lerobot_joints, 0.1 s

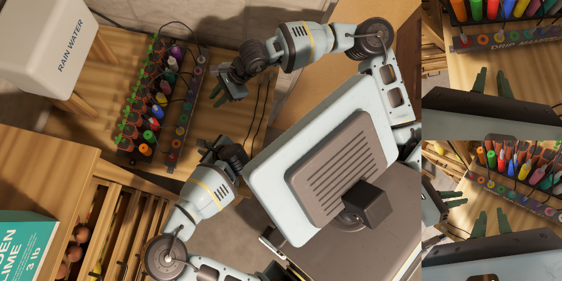R joints 144 31 -103 90 -62 55 -14, 592 -48 175, 22 54 -81, 93 -38 0, 24. L joints 143 24 -108 118 -113 80 103, 528 81 84, 60 7 -80, 10 -100 -1, 24. Torso joints 353. Base. Camera 320 202 1030, 22 -16 -96, -73 -68 -5
{"right_j1.pos": 144.4, "right_j2.pos": 31.2, "right_j3.pos": -103.3, "right_j4.pos": 89.9, "right_j5.pos": -62.0, "right_j6.pos": 54.5, "right_j7.pos": -14.3, "right_grip.pos": 22, "left_j1.pos": 142.9, "left_j2.pos": 24.2, "left_j3.pos": -108.3, "left_j4.pos": 118.4, "left_j5.pos": -113.4, "left_j6.pos": 79.7, "left_j7.pos": 103.2, "left_grip.pos": 22, "t1.pos": 352.6, "forward.pos": 0.0, "left.pos": 0.0, "turn_left.pos": 0.0}

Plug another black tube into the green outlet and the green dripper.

{"right_j1.pos": 146.0, "right_j2.pos": 32.0, "right_j3.pos": -103.5, "right_j4.pos": 88.4, "right_j5.pos": -59.4, "right_j6.pos": 71.1, "right_j7.pos": -26.4, "right_grip.pos": 22, "left_j1.pos": 141.7, "left_j2.pos": 24.2, "left_j3.pos": -103.2, "left_j4.pos": 115.5, "left_j5.pos": -98.4, "left_j6.pos": 75.6, "left_j7.pos": 85.1, "left_grip.pos": 22, "t1.pos": 352.5, "forward.pos": 0.0, "left.pos": 0.0, "turn_left.pos": 0.0}
